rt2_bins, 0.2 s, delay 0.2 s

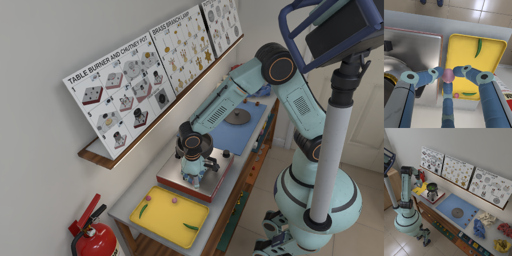R 364 252 990, 0 -2 -100, 39 92 -2, 20, tips 0 -17 146, 16 9 146, -15 9 146. Base. Camera 23 810 1791, 40 -67 -62, -88 -47 -7

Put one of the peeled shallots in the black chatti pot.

0 137 103 154 125 130 141 246 128 128 128 128 128 128 128 128 128 128 128 128
